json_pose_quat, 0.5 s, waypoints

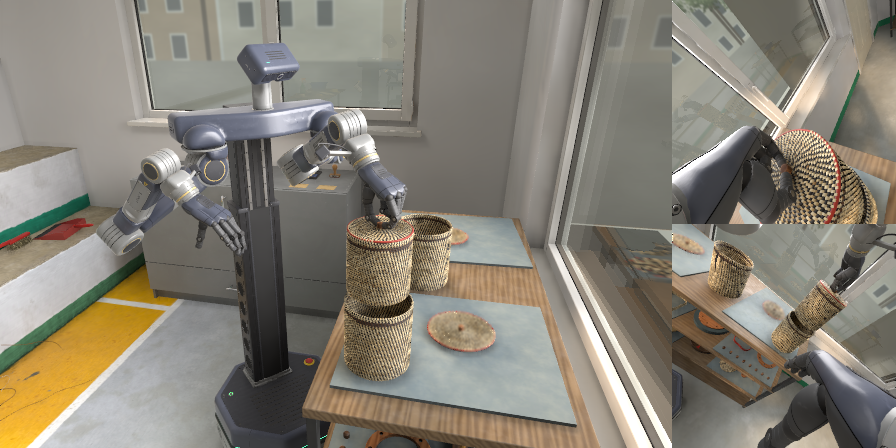R 360 -279 262, 2 3 -100, 71 70 3, 96, tips 15 -12 123, 21 106 124, 4 106 125, -13 107 122, -28 104 102. L 672 -15 359, 6 1 -100, -98 -18 -6, 2, tips 18 -34 107, 18 -57 109, 7 -45 63, -10 -43 56, -22 -42 51. Base. Camera 1390 -577 752, -78 48 -39, 53 85 -1
{"right": {"position": [0.360, -0.279, 0.262], "rotation": [0.004, 0.384, 0.923, 0.016], "gripper": 0.096, "thumb": [0.015, -0.012, 0.123], "index": [0.021, 0.106, 0.124], "middle": [0.004, 0.106, 0.125], "ring": [-0.013, 0.107, 0.122], "little": [-0.028, 0.104, 0.102]}, "left": {"position": [0.672, -0.015, 0.359], "rotation": [0.023, -0.769, 0.639, -0.021], "gripper": 0.002, "thumb": [0.018, -0.034, 0.107], "index": [0.018, -0.057, 0.109], "middle": [0.007, -0.045, 0.063], "ring": [-0.010, -0.043, 0.056], "little": [-0.022, -0.042, 0.051]}, "base": [0.000, 0.000, 0.000]}

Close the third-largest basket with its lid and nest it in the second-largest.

{"left": {"position": [0.671, -0.014, 0.361], "gripper": 0.000, "thumb": [0.020, -0.049, 0.097], "index": [0.022, -0.042, 0.099], "middle": [0.007, -0.044, 0.063], "little": [-0.021, -0.042, 0.051]}}
